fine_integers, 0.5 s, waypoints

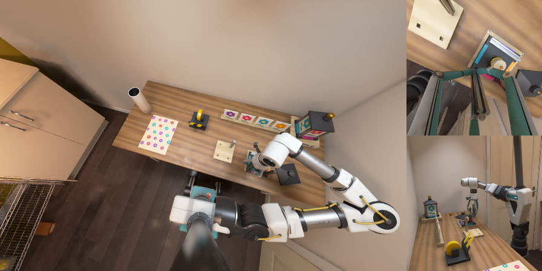R 311 -248 948, 1 -4 -100, -10 -99 4, 13, tips 0 -11 198, 12 7 199, -12 7 199. Base. Camera 145 1 1746, 35 7 -93, 19 -98 -1
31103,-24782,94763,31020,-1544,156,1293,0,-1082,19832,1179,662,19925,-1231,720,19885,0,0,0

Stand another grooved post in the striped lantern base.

30746,-25975,90388,30858,-1510,71,0,0,-396,19587,-122,59,19428,52,287,19481,-11,69,-2
